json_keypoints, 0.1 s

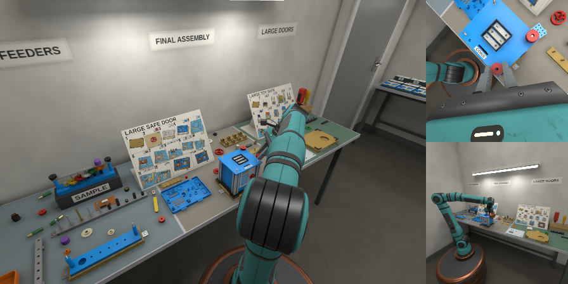R 279 -283 190, 36 37 -86, 71 -70 0, 24. Base. Camera -91 412 771, 57 -60 -56, -72 -69 1
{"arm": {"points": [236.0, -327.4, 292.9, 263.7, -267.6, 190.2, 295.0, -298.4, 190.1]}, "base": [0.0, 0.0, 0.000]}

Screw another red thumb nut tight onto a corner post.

{"arm": {"points": [236.1, -326.8, 288.9, 272.2, -275.2, 186.3, 286.7, -289.5, 186.2]}, "base": [0.1, 0.1, 0.000]}
